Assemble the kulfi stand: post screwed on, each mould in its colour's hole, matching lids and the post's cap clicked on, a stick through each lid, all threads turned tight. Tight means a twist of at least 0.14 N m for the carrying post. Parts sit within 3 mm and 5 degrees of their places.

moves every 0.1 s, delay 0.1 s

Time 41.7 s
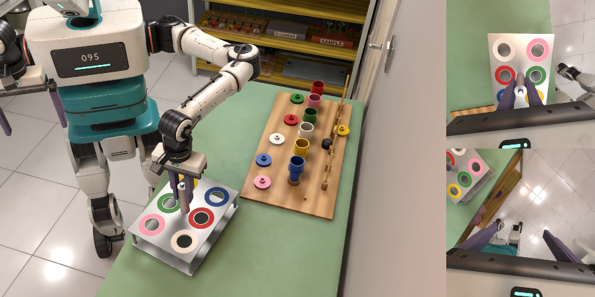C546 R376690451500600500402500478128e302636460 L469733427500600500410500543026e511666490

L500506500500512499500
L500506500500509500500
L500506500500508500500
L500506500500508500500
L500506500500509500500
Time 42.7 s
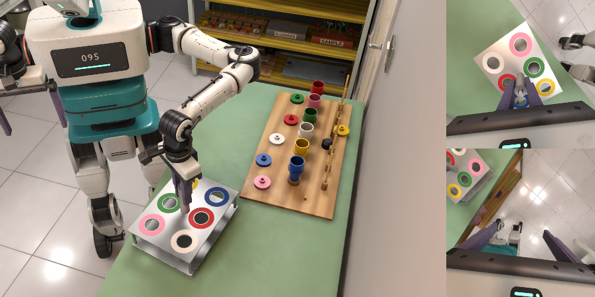C546 R376690451500600500402500478128e302636460 L469733427500600500448500585026e511667490

L500506500500525500500
L500506500500525500500
L500506500500525500500
L500506500500525500500
L500506500500525500500e500499500
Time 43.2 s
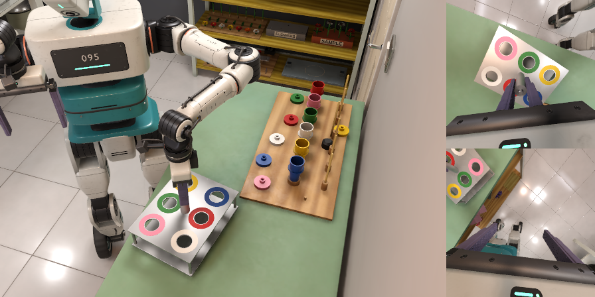C546 R376690451500600500402500478128e302636460 L469733427500600500492500600026e511668490

L500506500500525500500
L500506500500525500500
L500506500500525500500
L500506500500525500500
L500506500500525500500
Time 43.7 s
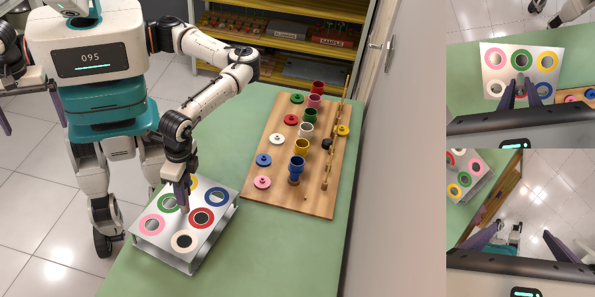C546 R376690451500600500402500478128e302636460 L469733427500600500543500590026e511668490

L500506500500525500500
L500506500500525500500
L500506500500525500500e501500501
L500506500500525500500
L500506500500525500500
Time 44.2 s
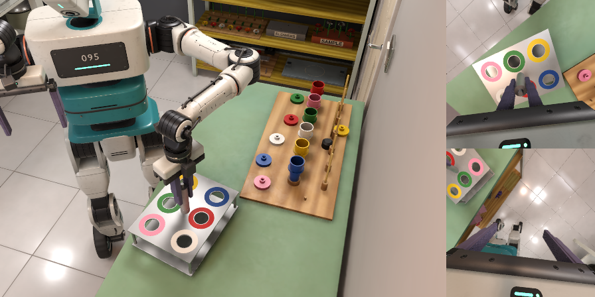C546 R376689451500600500402500478128e302635460 L469733427500600500580500560026e511668490

L500506500500525500500
L500506500500525500500
L500506500500525500500
L500506500500523500500
L500506500500515500500
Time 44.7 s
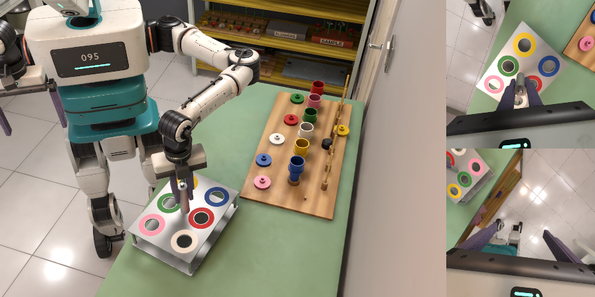C546 R376690451500600500402500478128e302635460 L469733427500600500598500522026e511669490

L500506500500508500500
L500506500500504500500
L500506500500503500500
L500506500500503500500e500498500
L500506500500503500500
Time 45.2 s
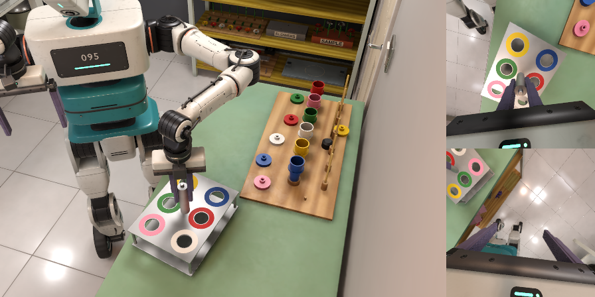C546 R376690451500600500402500478128e302635460 L469733427500600500600500509026e511669490

hold
hold
L500503500
L500500500500500500510
hold
hold
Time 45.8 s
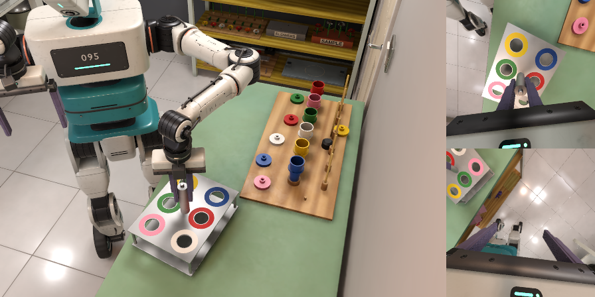C546 R376690451500600500402500478128e302635460 L469733427500600500600500506026e511668490

hold
hold
hold
L500500500500496500500
L500500500500479500500
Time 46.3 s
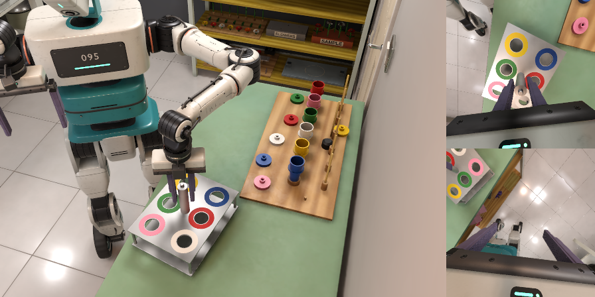C546 R376690451500600500402500478128e302635460 L469733427500600500600500508036e511668490

L500500500500461500500
L500500500500452500500e501498502
L500500500500451500500
L500500500500451500500
L500500500500451500500e500498500
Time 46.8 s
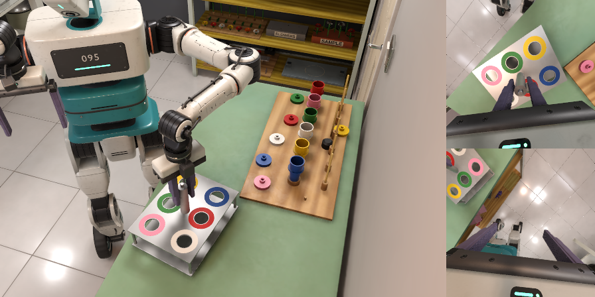C546 R376690451500600500402500478128e302636460 L469733427500600500567500574036e511668490

L500500500500451500500
L500500500500451500500
L500500500500451500500e500495501
L500500500500451500500
L500500500500451500500
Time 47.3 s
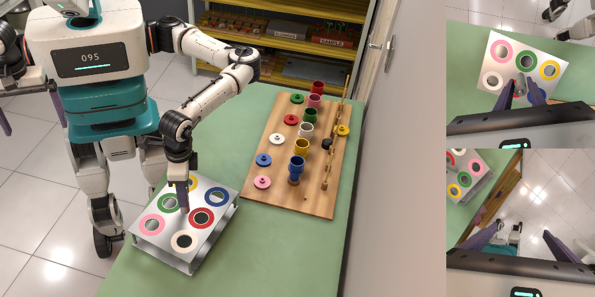C546 R376690451500600500402500478128e302636460 L470733427500600500481500598036e511666490

L500500500500451500500
L500500500500451500500
L500500500500454500500e499497499
L500500500500471500500
L500500500500490500500
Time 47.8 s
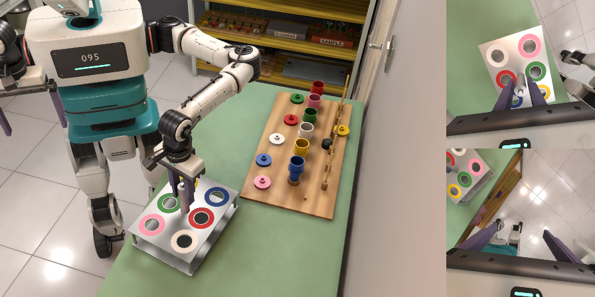C546 R376689451500600500402500478128e302635460 L469733427500600500413500549036e511666490

hold
L500500500500500500484
L500500500
hold
hold
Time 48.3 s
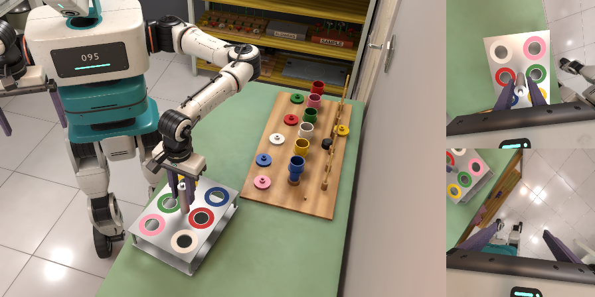C546 R376690451500600500402500478128e302635460 L469733427500600500411500546026e511666490

hold
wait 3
L500502500500508500500
L500503500500517500500
L500505500500520500500
L500506500500520500500
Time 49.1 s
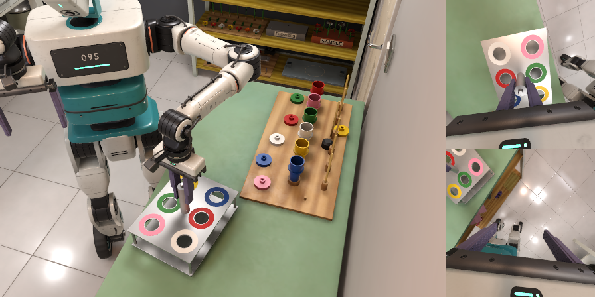C546 R376690451500600500402500478128e302635460 L469733427500600500421500562026e511666490

L500506500500522500500
L500506500500524500500e500500500
L500506500500519500500
L500501499500499500500
hold
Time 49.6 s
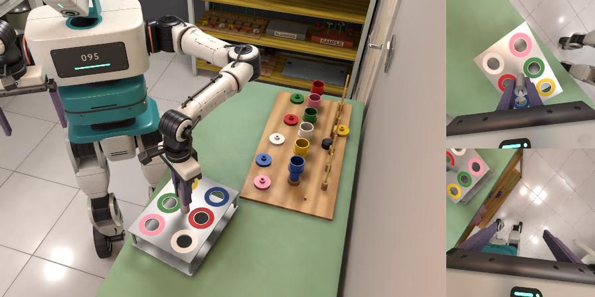C546 R376690451500600500402500478128e302636460 L469733427499600500442500581026e511666490

hold
hold
hold
L501502500500508500500
L501503500500516500500
L501505500500520500500
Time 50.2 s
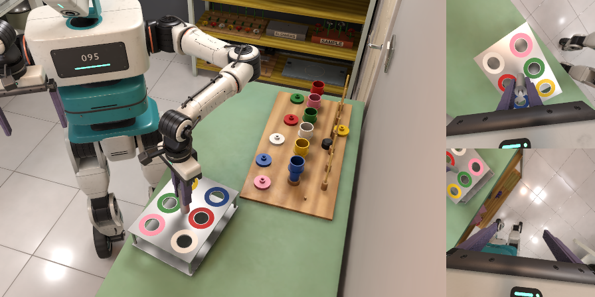C546 R376690451500600500402500478128e302635460 L469733427499600500444500583026e511667490

L501506500500522499500
L502506500500523499500
L502506500500524499500
L502506500500517499500
hold
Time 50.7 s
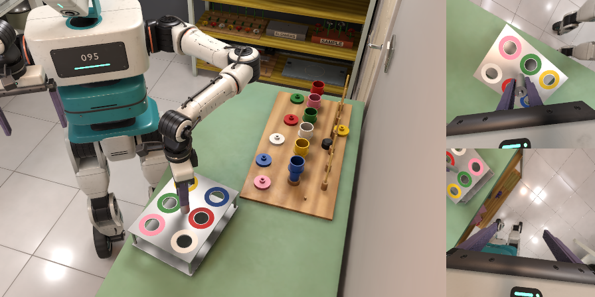C546 R375690451500600500402500478128e302635460 L469733427499600500478500597026e511668490

hold
L503503500
L503500500500503499514
hold
hold
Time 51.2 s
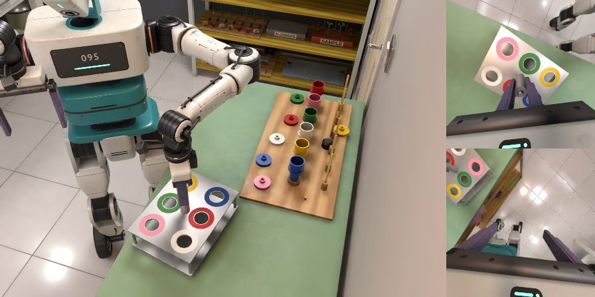C546 R376690451500600500402500478128e302636460 L469733427500600500480500598040e511668490

hold
L500499500500501500500
hold
hold
hold
L502489501
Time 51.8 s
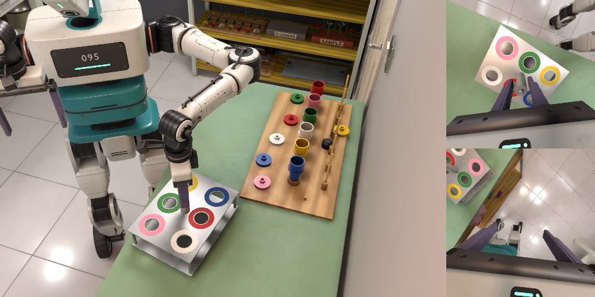C546 R376690451500600500402500478128e302635460 L470733427500600500481500598040e511668490

L508478502500499500500
L523479506500495500500e511489514
L538488510500490500520e518494522
L546497512500486500500e521501526
L548503513500484500500e520503527
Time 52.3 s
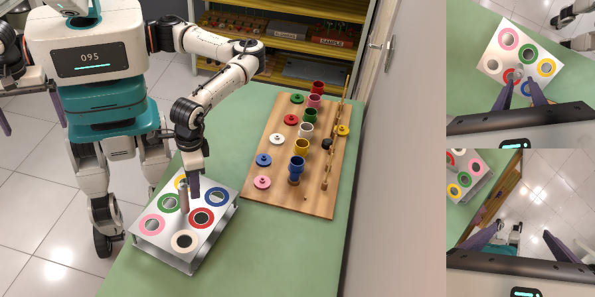C546 R376690451500600500402500478128e302635460 L482725430500600499471501596042e518665499

L548507515501483500500
L548507516501482500500
R500500500 L548507517500482499500
L547507519500482499500
L545507521500482500500
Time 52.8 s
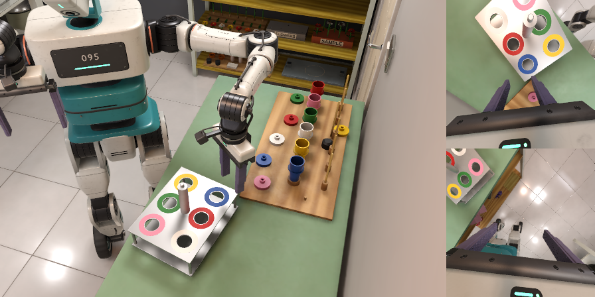C546 R376690451500600500402500478128e302636460 L510729440500600499438500579060e527668514

L545507522500483500500e511503529
L544507524501483499500e509502528
L543507526501482499500e508504528
L541507527500482500500e507506529
L541507528500483500500e505503528
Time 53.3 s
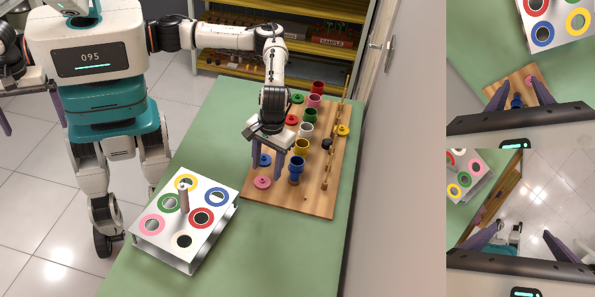C546 R376690451500600500402500478128e302635460 L532732453500600500417500556060e532670530

L541507529500483499500
L538506528500483499500
L530505523501487500500
L520503515501492500500
L509501507500496500500
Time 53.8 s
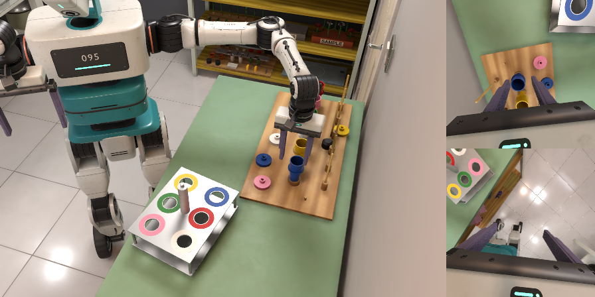C546 R376690451500600500402500478128e302636460 L551735467500600500405500531060e533672540

L503500502
hold
hold
hold
L500511499
L500522498
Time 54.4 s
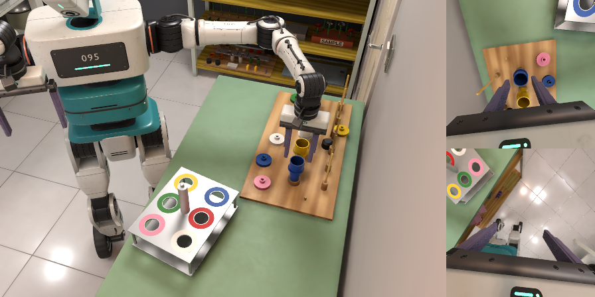C546 R376690451500600500402500478128e302636460 L552736468500600500404500529060e533673541

L500524498
L500519499
L500510500
hold
hold
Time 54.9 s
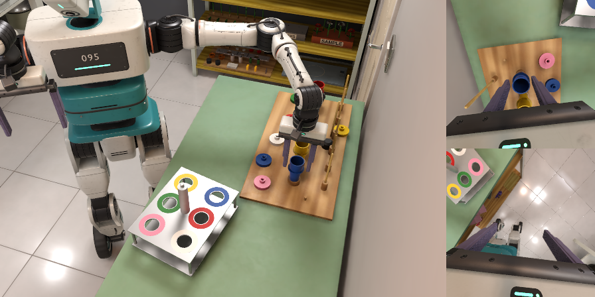C546 R376690451500600500402500478128e302636460 L552745467500600500404500529060e533674540

L500500500500500500480
hold
hold
hold
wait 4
L500483500
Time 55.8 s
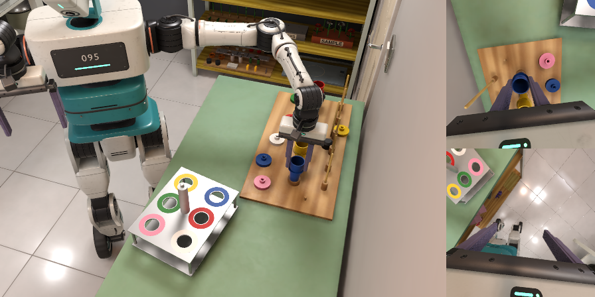C546 R376690451500600500402500478128e302636460 L552745467500600500404500529043e533674540

L498466500
L491456496
L483455492
L470463486
L459474482501499500500e497488483
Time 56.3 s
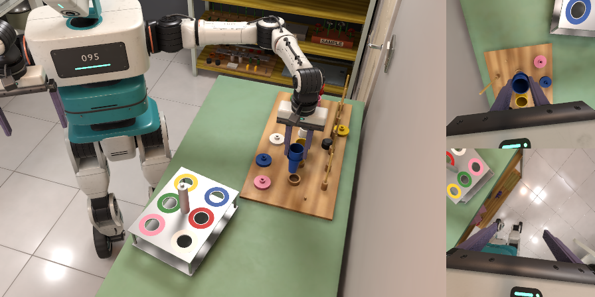C546 R376690451500600500402500478128e302636460 L545724464500600499404500529043e533670537

L453486479
L452494477500499500500
L451500477
L450502478
L449503478500499501500
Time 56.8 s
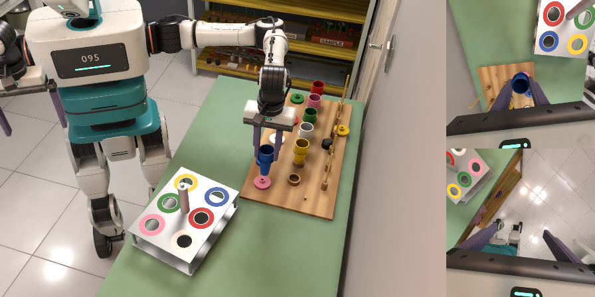C546 R376690451500600500402500478128e302636461 L521721453501600500404501527043e530667525

L450503477
L451504477
L454504479e486493469
L465507485e489496477
L479510491
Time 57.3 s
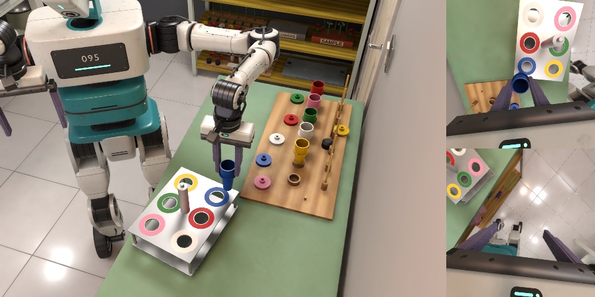C546 R376690451500600500402500478128e302635460 L495723441500600500404500526043e524664508

L492508496
hold
L500500500
hold
L500500500500499500500
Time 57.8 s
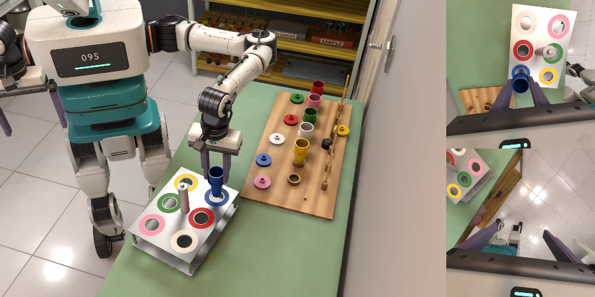C546 R376690451500600500402500478128e302635460 L492725439500600500404500526043e523665507

hold
hold
L500515500
L500530499
L500537500
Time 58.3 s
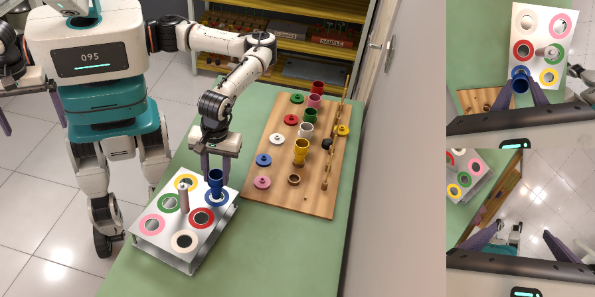C546 R376690451500600500402500478128e302635460 L492734439500600500403500525043e523668507

L500536500
L500528500
L500517500500500500513
L500507500
hold
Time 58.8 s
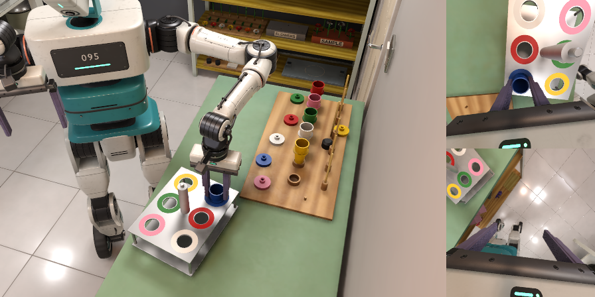C546 R376690451500600500402500478128e302635460 L492744439500600500403500525051e524673507

hold
hold
hold
L500486500e500491501
L501473502500500500504
L506473511
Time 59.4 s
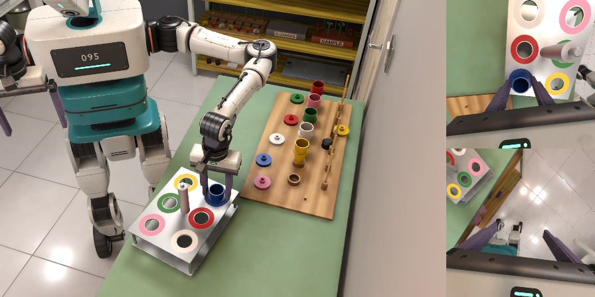C546 R376690451500600500402500478128e302635460 L492740439500600500403500525056e524670507

L514481523
L525490534
L532496540
L538499539500499500500
L543499535
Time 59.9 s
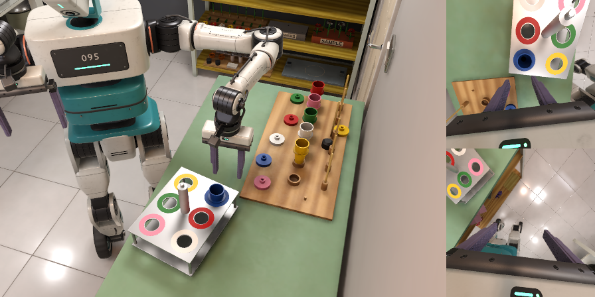C546 R376690451500600500402500478128e302635460 L503733455500600500403500525060e531670528

L546500531
L547500528
L548499527
L549499526500499499500
L550500525
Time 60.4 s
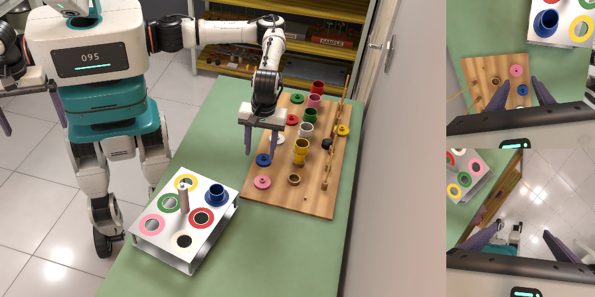C546 R376690451500600500402500478128e302635460 L532733473500600499403500524060e533673548

L550500525501499500500
L549500525
L546502524500499499500
L535506518
L522508511
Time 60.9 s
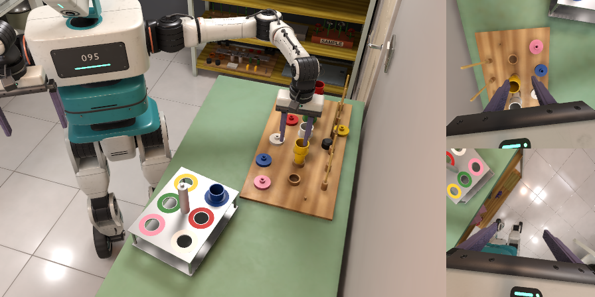C546 R376690451500600500402500478128e302635460 L556734486500600500403500523060e532675557

L510506504
hold
hold
hold
hold
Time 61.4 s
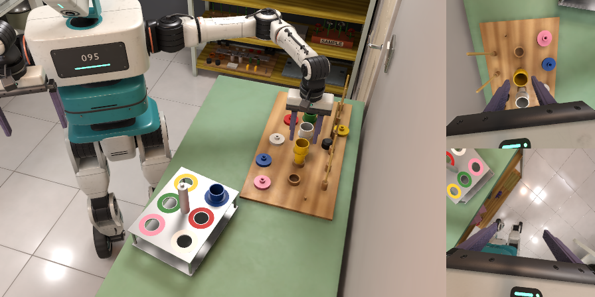C546 R376690451500600500402500478128e302635460 L559735487500600500403500523060e532675557

L499511499
L499522498
L500524499
L500519500
L500510500
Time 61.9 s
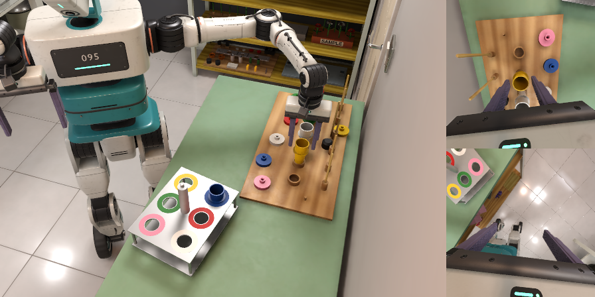C546 R376690451500600500402500478128e302635460 L558744486500600500403500523060e532675557

hold
L500500500
L500500500500500500480
hold
hold
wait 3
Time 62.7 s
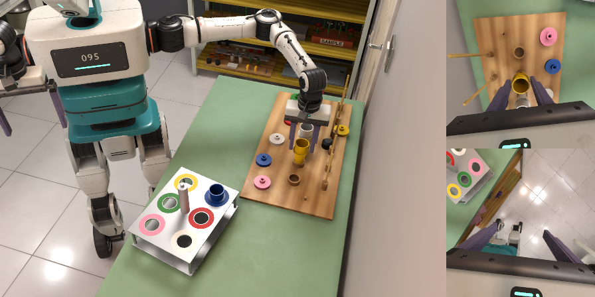C546 R376690451500600500402500478128e302635460 L558745487500600500403500523043e532675557

hold
hold
L500484500
L499467500
L495455499
L489451496
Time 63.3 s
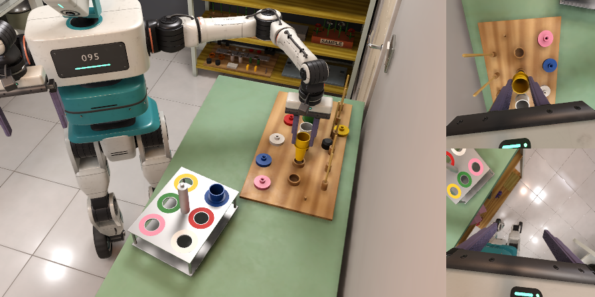C546 R376690451500600500402500478128e302635460 L558733486500600500403500523043e532675557

L479455492
L468463488
L459475485
L453487482
L450497482
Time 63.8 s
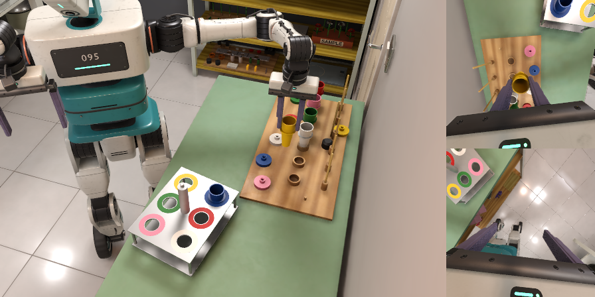C546 R376690451500600500402500478128e302635460 L539716479501600500403501523043e533673550

L449503482500501501500
L450505481
L450505481e499495477
L449505481e498492473
L449505481500501501500
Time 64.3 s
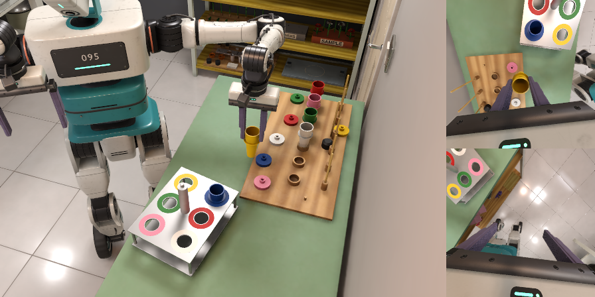C546 R376690451500600500402500478128e302635460 L512718469501600500403501523043e533670538

L450505482
L450505482
L450505481
L450505481
L450506481500501501500
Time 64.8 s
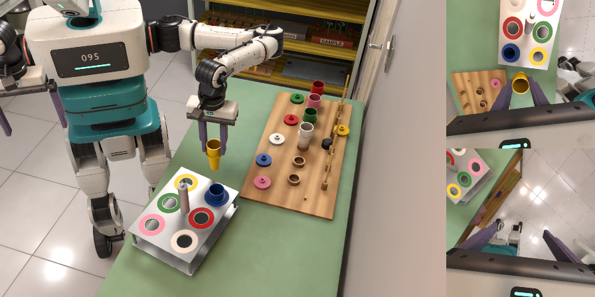C546 R376690451500600500402500478128e302635460 L484720458501600500403501524043e528669517

L453508483e482496462
L466510488
L480510493
L492507497
L498503499
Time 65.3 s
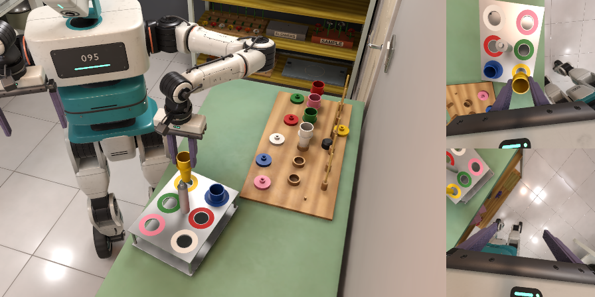C546 R376690451500600500402500478128e302636460 L468725452500600500403500525043e522669504

hold
hold
hold
L500514500
L500529499
L500537500
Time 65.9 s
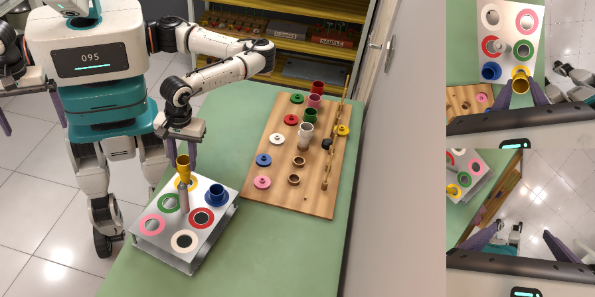C546 R376690451500600500402500478128e302636460 L468732452500600500403500525043e522671504

L500536500
L500528500
L500516500500500500513
L500507500
hold
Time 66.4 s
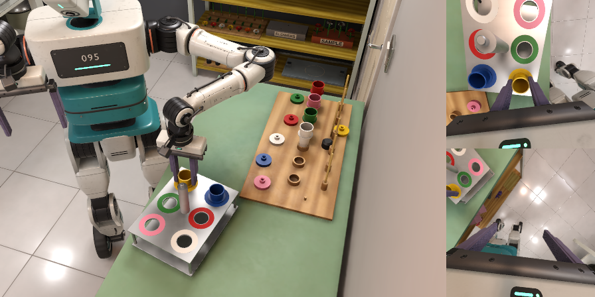C546 R376690451500600500402500478128e302636460 L468744452500600500403500525049e522677504

hold
hold
hold
L500485500
L502472501500500500504e500486501
L510469506
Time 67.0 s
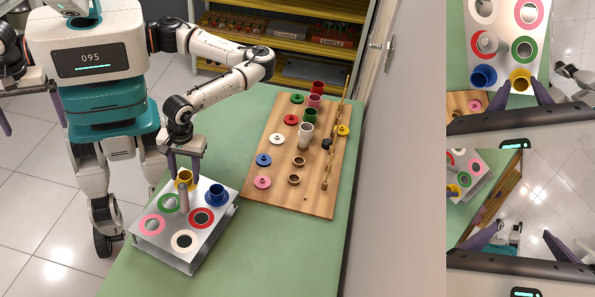C546 R376690451500600500402500478128e302635460 L469738452500600500403500525056e522674505

L520473511
L532483518
L541492523
L545498525
L545501525
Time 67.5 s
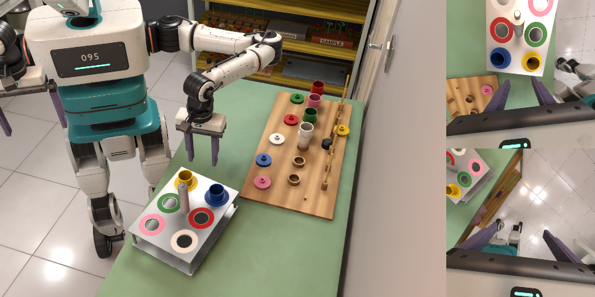C546 R376690451500600500402500478128e302635460 L489730464500600500403500525060e530672523

L545502524
L545501524500500499500
L545501525
L545502525
L546502524
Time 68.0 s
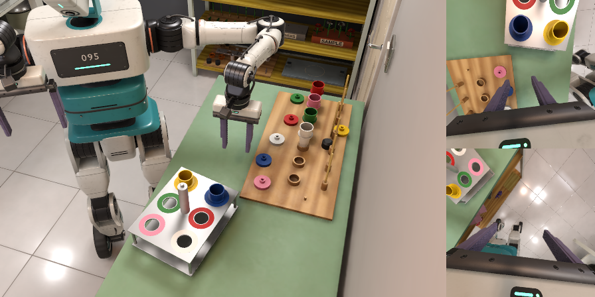C546 R376690451500600500402500478128e302635460 L511731476500600500403500525060e533674548

L546501524
L545501524
L545502525
L545502524e496502524
L545501524e496503520
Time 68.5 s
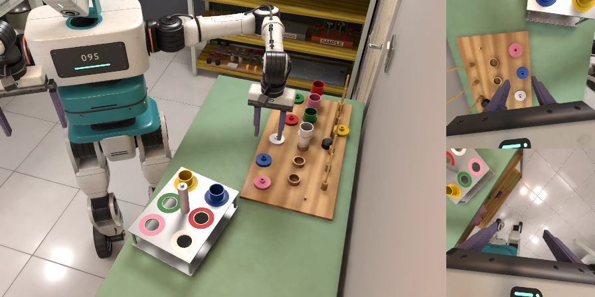C546 R376690451500600500402500478128e302636460 L538732491500600500403500525060e530674564

L545501524e496502516
L545501525e497501513
L544503524e498501510
L541504523e498500506
L530507516500501499500e499500504
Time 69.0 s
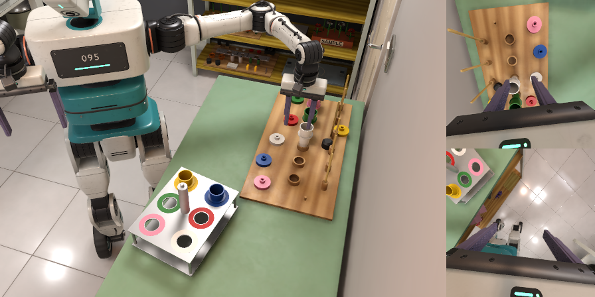C546 R376690451500600500402500478128e302636460 L560733503500600500403500525060e528675571

L518509509e500500502
L508506504e500500501
Le500500500
L500500500
hold
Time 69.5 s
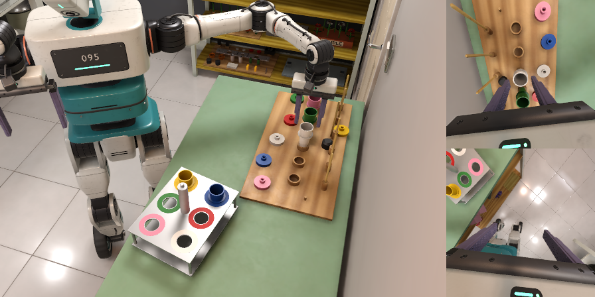C546 R376690451500600500402500478128e302636460 L565735506500600500403500526060e528675571

hold
L500512499
L500522498
L500523499
L500518499
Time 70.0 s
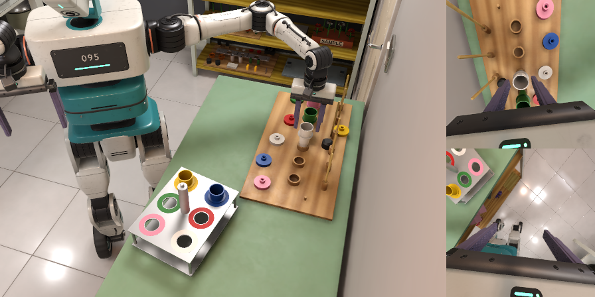C546 R376690451500600500402500478128e302636460 L565742506500600500403500526060e528675571

L500510500
hold
hold
L500500500500500500480
hold
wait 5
